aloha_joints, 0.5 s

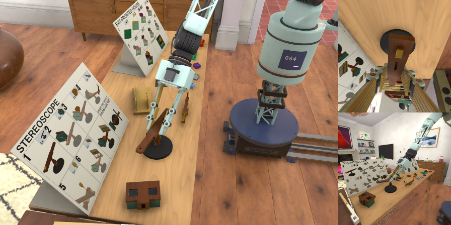R joints 44 54 98 -52 -23 31, 841 -636 113, 67 -22 -71, 31 95 0, 38. Torso joints 153. Camera 1550 -499 822, -74 -10 -66, -15 99 2
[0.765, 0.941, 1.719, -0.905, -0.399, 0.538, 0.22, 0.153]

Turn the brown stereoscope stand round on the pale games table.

[0.765, 0.941, 1.718, -0.904, -0.398, 0.538, 0.15, 0.153]
